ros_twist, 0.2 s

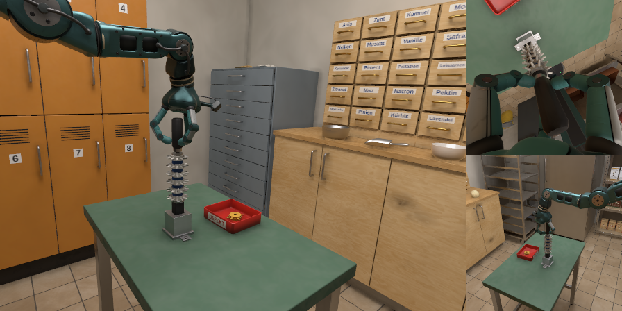R 635 14 244, -23 -18 -96, -76 -59 29, 27, tips 0 -25 136, 18 10 136, -17 10 136. Base. Camera 325 -635 391, 59 78 -23, 80 -60 4

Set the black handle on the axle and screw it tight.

twist: {linear: {x: 0.004, y: -0.008, z: 0.001}, angular: {x: 0.01, y: 0.00, z: 1.95}}
gripper: {position: 0.036}
thumb: {thumb_x: 0.000, thumb_y: -0.020, thumb_z: 0.000}
index: {index_x: 0.025, index_y: 0.013, index_z: 0.001}
middle: {middle_x: -0.029, middle_y: 0.012, middle_z: 0.001}
cmd_vel: {linear: {x: 0.000, y: 0.000}, angular: {z: 0.00}}
